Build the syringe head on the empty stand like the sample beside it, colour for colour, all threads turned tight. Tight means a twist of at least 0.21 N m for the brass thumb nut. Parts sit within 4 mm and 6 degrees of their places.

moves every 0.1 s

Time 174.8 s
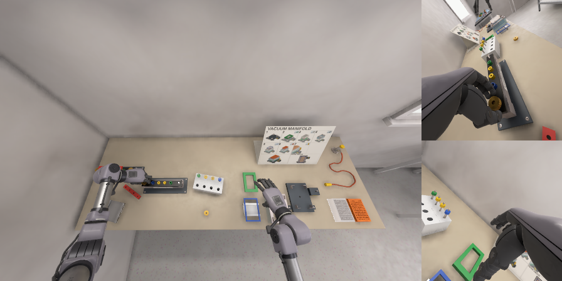C562 R564689276491594533476466591096t515488623i526605624m505606625r484606622l460602603e569640159 L400715296499600499405499468035t515478624i523428626m505428625r489460566l473462559e401641222 E500562

L501500500501442499500
L501499500501442500500
L500499500502441500500
L501500501502443500500
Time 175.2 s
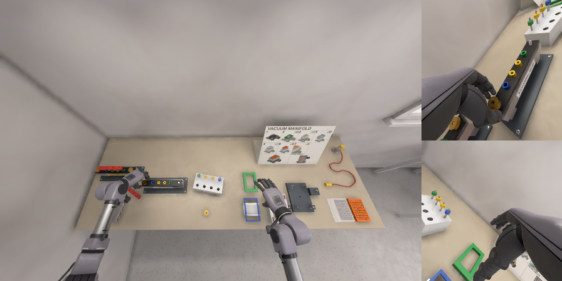C562 R563689276491594533476466591096t515488623i526605624m505606625r484606622l460602603e569640159 L400714296500600499459499409035t515478624i523428626m505428625r489460566l473462559e401642201 E500562

L501500501502444500500
L501499501501445501500
L501499501501444501500
L501500501501441501500
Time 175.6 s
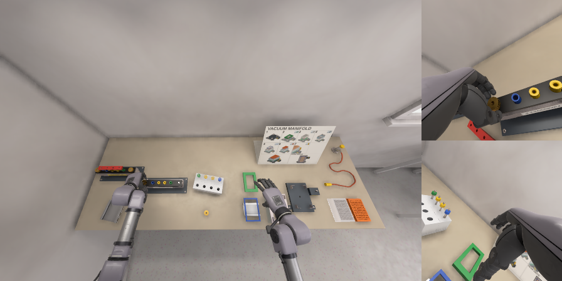C562 R564689276491594533476466591096t515488623i526605624m505606625r484606622l460602603e569640159 L400714296501600499537499407035t515478624i523428626m505428625r489460566l473462559e418649194 E500562

L500500501501441501500
L499500501500441501500
L499499501500441502500t500497500i500504500m500503500
L500499501500441502500t500496500i499506500m500505500
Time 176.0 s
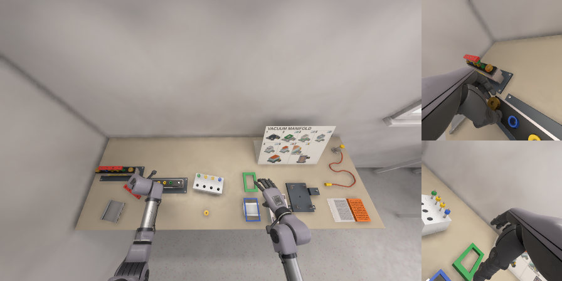C562 R564689276491594533476466591096t515488623i526605624m505606625r484606622l460602603e569640159 L400714296501600500594499465032t515477624i523430626m505430625r489460566l473462559e435654205 E500562

L500500500499442501500t500496500m500505500
L500500500499442501500t500496500i499506500m500505500
L500499500499451501500t500497500i499506500m500505500
L501499500499474501500t500496500i499506500m500503500
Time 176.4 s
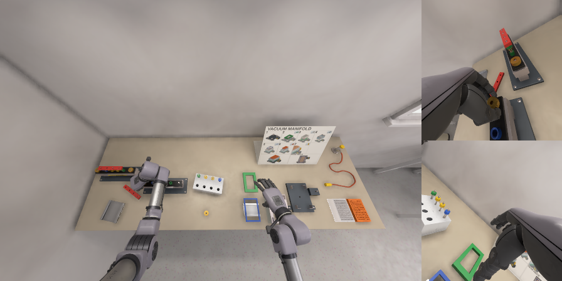C562 R563689276491594533476466591096t515488623i526605624m505606625r484606622l460602603e569640159 L399714296500600501593500536023t515473624i522436626m505434626r489460566l473462559e440652225 E500562

Lt500501500i500502499m500502499
Lt501493498i500505498m500505497r500500499
L501501500500510500500t501485496i499509497m500509496r500500497l500500498
L501501500500532500500t502479493i499512496m500511495
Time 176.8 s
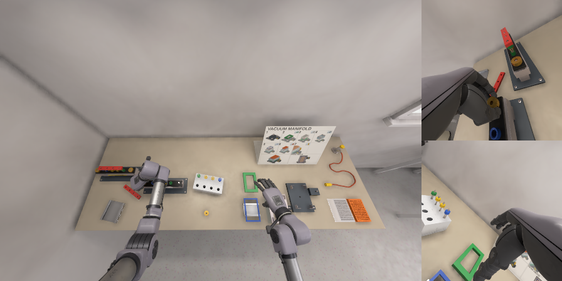C562 R563689276491594533476466591096t515488623i526605624m505606625r484606622l460602603e569640159 L400715296500600500596500529020t516471624i522437625m505435625r489460564l473462558e440652226 E500562

L501500500500550500500t501480494m500511496r500500497l500500497
L501500499500558500500r500500497
L501500499500560500500l500500498
L501500499500559500500r500500497l500500498
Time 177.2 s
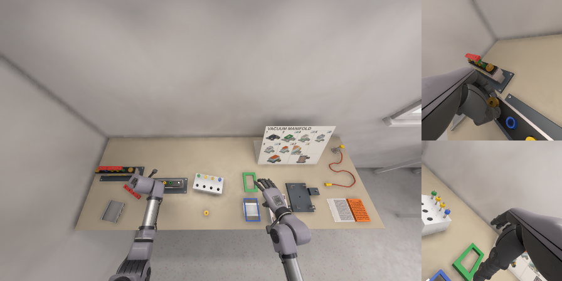C562 R564689276491594533476466591096t515488623i526605624m505606625r484606622l460602603e569640159 L400715296500600499587500450019t516471624i522438625m505436625r489460561l473462555e436654207 E500562

L500500499501559500500
L500500499501559500500r500499497l500499498
L499499500501557500500
L499499500500557499500r500499498l500499498
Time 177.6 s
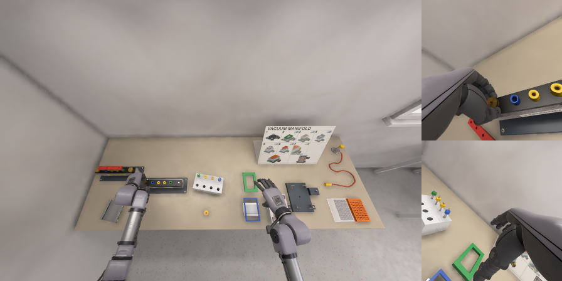C562 R564689276491594533476466591096t515488623i526605624m505606625r484606622l460602603e569640159 L400715296500600499522499403019t516472624i522439625m505436625r488459557l473462553e421650195 E500562

L499499500500557499500
L499499501501556499500
L499500501501556499500r500499499l500499499
L499499501500558499500
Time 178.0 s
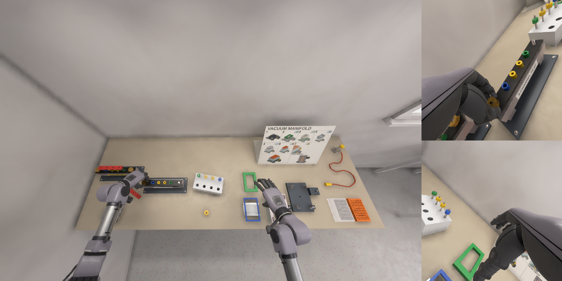C562 R563689276491594533476466591096t515488623i526605624m505606625r484606622l460602603e569640159 L401715295499600499446499416019t516472624i522439625m505437625r488458556l472461552e402643199 E500562

L499499502500559499500
L499499502501560499500
L499499502501560499500
L499499503500560499500
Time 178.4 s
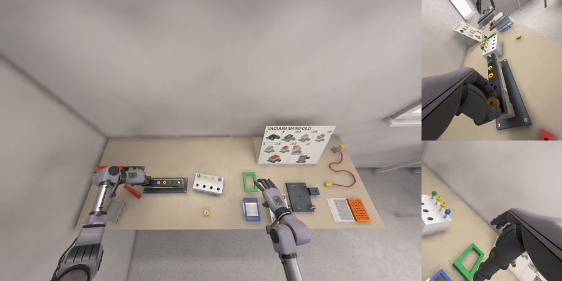C562 R564690276491594533476466591096t515488623i526605624m505606625r484606622l460602603e569640159 L400715295499600501401499484019t517472624i522439625m505437625r488458556l472460551e400641219 E500562

L499499503499559499500t499480493m500509497r500499500l500499499
L500499503499559499500
L501498503499552500500t499487496i500507498m500506498
L502498503499532500500t500497499i500502499m500502499r500501500l500501501
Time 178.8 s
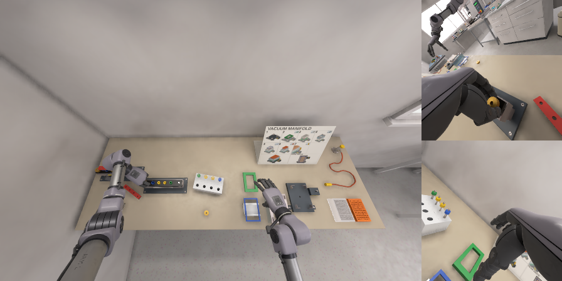C562 R563689276491594533476466591096t515488623i526605624m505606625r484606622l460602603e569640159 L400715295500600500417500556020t517472624i522438625m505436625r488457556l472459551e411638243 E500562

Lt500501501i500500499m500500499
L502499503500502500500i500499500
Lt499500500m500499500
Lt500500499m500499500
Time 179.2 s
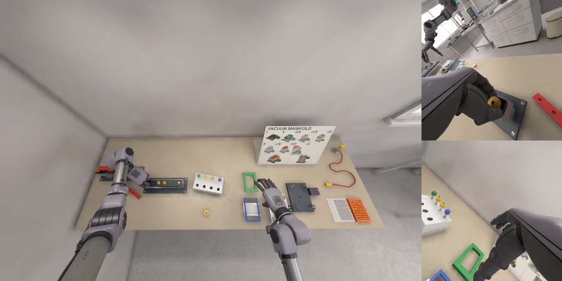C562 R563689276491594533476466591096t515488623i526605624m505606625r484606622l460602603e569640159 L400715295500600500419500559024t517474625i522435625m505435625r488458556l472460552e413638246 E500562

Lt500503499i500498500m500496500
Lt499506499i501492499m500493500r500501504l500501503
Lt499505500i501491499r500502506l500501504
Lt499502500i501494500r500502506l500502505
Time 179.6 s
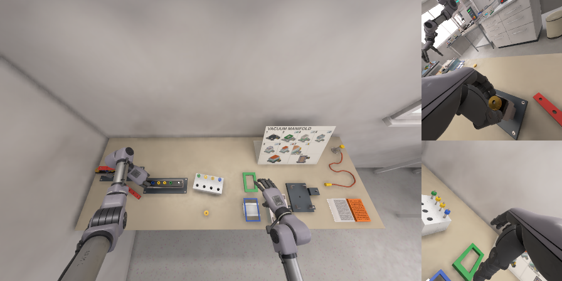C562 R564689276491594533476466591096t515488623i526605624m505606625r484606622l460602603e569640159 L400714296500600500419500559036t516480624i523427625m505429625r489460560l473462555e414637247 E500562

Lt499499501i500499501r500501506l500501504
Ll500501504
hold
Lr500500501
Lr500500501
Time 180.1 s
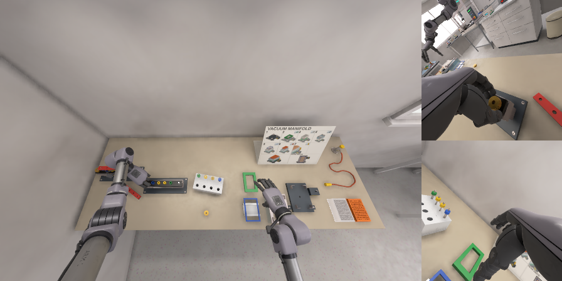C562 R564689276491594533476466591096t515488623i526605624m505606625r484606622l460602603e569640159 L400714296500600500419500559035t515478625i523428626m505428625r489460565l473463559e414637247 E500562

L500500500500494500500
L500500500500473500500
L499501500500453500500
L499500498500442500500
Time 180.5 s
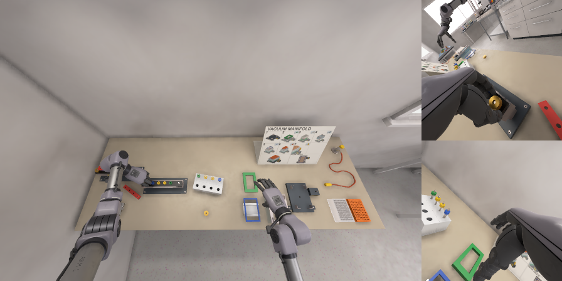C562 R563689276491594533476466591096t515488623i526605624m505606625r484606622l460602603e569640159 L400715296499600500404499528035t515478625i523428626m505428625r489460566l473463559e408639238 E500562

L501500499501441500500
L502500500501441499500
L502500500501441499500
L501499501501441499500
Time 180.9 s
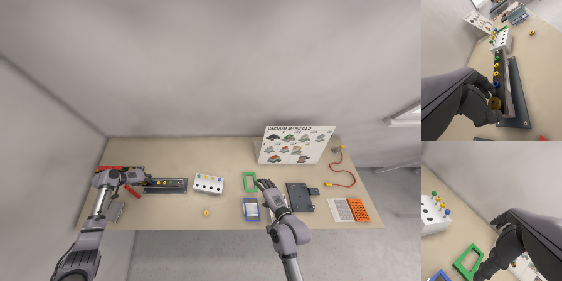C562 R563689276491594533476466591096t515488623i526605624m505606625r484606622l460602603e569640159 L400715296499600499415498448035t515478625i523428626m505428625r489460566l473463559e399641213 E500562

L501500501502442500500
L501500501502443500500
L501500500502444500500
L501499501501444500500
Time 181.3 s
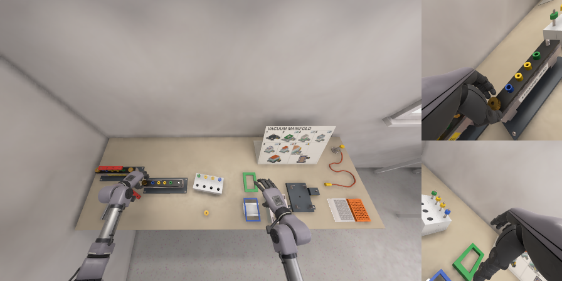C562 R564689276491594533476466591096t515488623i526605624m505606625r484606622l460602603e569640159 L400715296500600499480499402035t515478625i523428626m505428625r489460566l473463559e407645196 E500562

L501499501501444501500
L500500502501442501500
L500500501501442502500
L500500501500442502500
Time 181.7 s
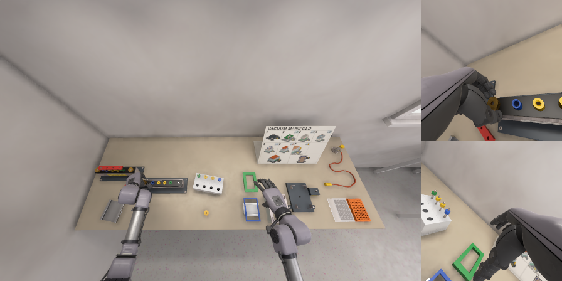C562 R564689276491594533476466591096t515488623i526605624m505606625r484606622l460602603e569640159 L400715296501600500557499418035t515478625i523428626m505428625r489460566l473463559e426652197 E500562

L500500501500442501500t500497500i500503500m500501501
L499499501500441501500t500494500i499506500m500504501
L500499501499441501500t500494500i499506500m500505500
L500499500499442501500t500494500i499506500m500506500
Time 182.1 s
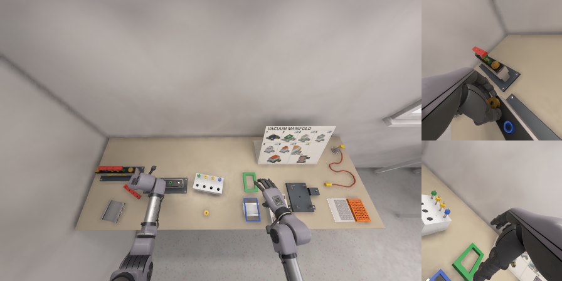C562 R564689276491594533476466591096t515488623i526605624m505606625r484606622l460602603e569640159 L400715296501600501599499486027t515474625i522433626m505432626r489460566l473463559e438654212 E500562

L500499500499445501500t500499500i499506500m500506500
L500499500499465501500i500502500m500506500
Lt501492498i500504499m500504498r500500499l500500499
L501501499t502482495i499507497m500507496r500500497l500500498
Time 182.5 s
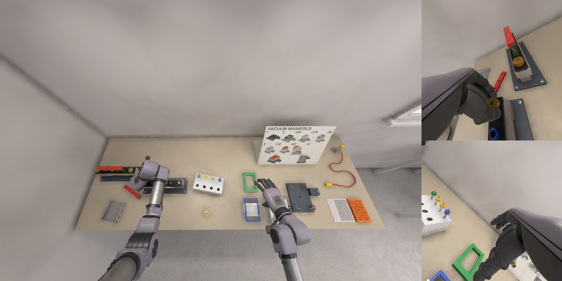C562 R563689276491594533476466591096t515488623i526605624m505606625r484606622l460602603e569640159 L399715296500600501592500538022t515473625i522436626m505435627r489460566l473463559e440651227 E500562

L501501500499504500500t502476492i499510496m500510494l500500497
L501501500499523500500r500500497
L500500500500544500500i499511497m500511496r500500497l500500498
L500500499500555500500l500500498
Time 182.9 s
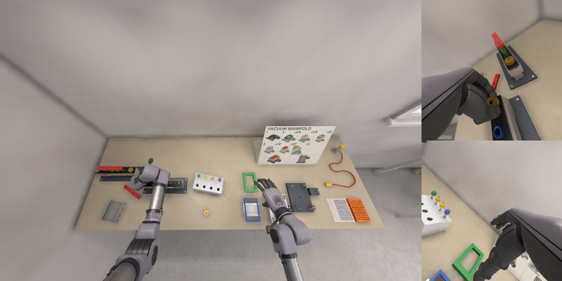C562 R564689276491594533476466591096t515488623i526605624m505606625r484606622l460602603e569640159 L400715296501600500600499509020t515470624i522436625m505435625r489460562l473463556e440653219 E500562

L500500500500559500500r500500497l500500498
L500500500501559500500
L500500500501559500500r500499497l500499498
L500500500501558500500
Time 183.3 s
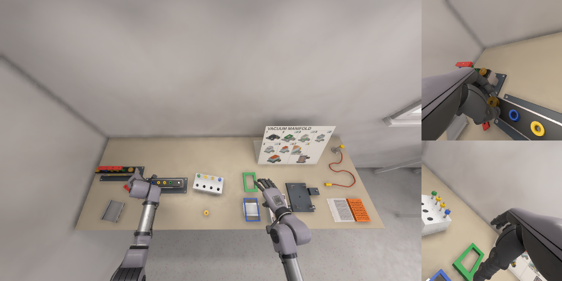C562 R564689276491594533476466591096t515488623i526605624m505606625r484606622l460602603e569640159 L400715296500600499573499431020t515471624i522437625m505435625r489460559l473463554e431653200 E500562

L499500501501558500500
L499500501501557499500r500499499l500499498
L499499501501556499500
L499499501501555499500
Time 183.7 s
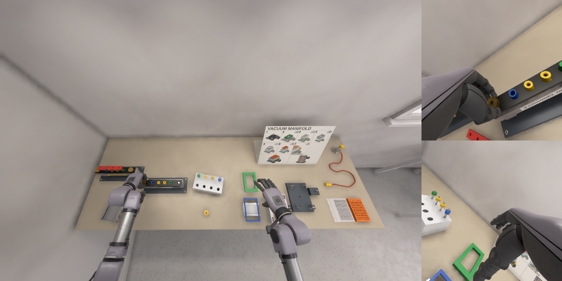C562 R564689276491594533476466591096t515488623i526605624m505606625r484606622l460602603e569640159 L400715296499600499500499400020t515471624i522438625m505436625r488459557l473461552e413647194 E500562

L499500501500556499500m500509496r500499499l500499499
L500500502500557499500
L500499502500559499500
L500499502500558499500
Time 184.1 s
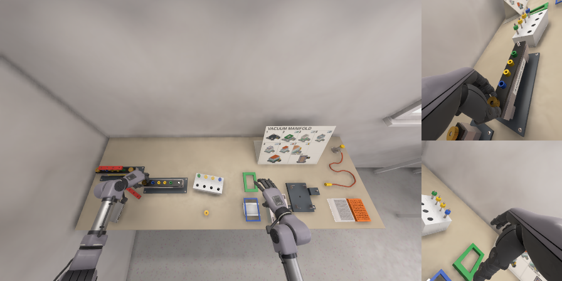C562 R563690276491594533476466591096t515488623i526605624m505606625r484606622l460602603e569640159 L400715295498600499428499430020t516471624i522438625m505436625r488458556l472460551e399641206 E500562

L500499502500560498500
L500499502500559498500
L500499502500558499500
L501499502499559500500
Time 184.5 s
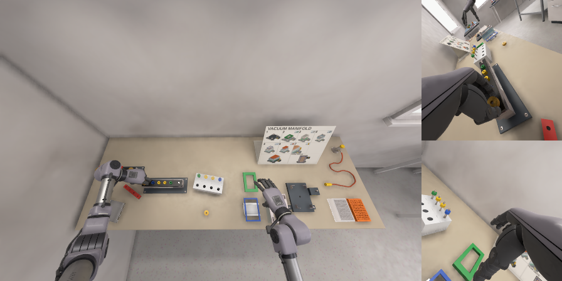C562 R563689276491594533476466591096t515488623i526605624m505606625r484606622l460602603e569640159 L400715295499600501400499506019t516471624i522437625m505436625r488458556l472460551e404640230 E500562

L501499503499558500500t500481494i499509497m500508497
L502499502499539499500t500492498i500504499m500503499
L503498502499518500500t500501500i500501500m500501500
Li500499500m500499500
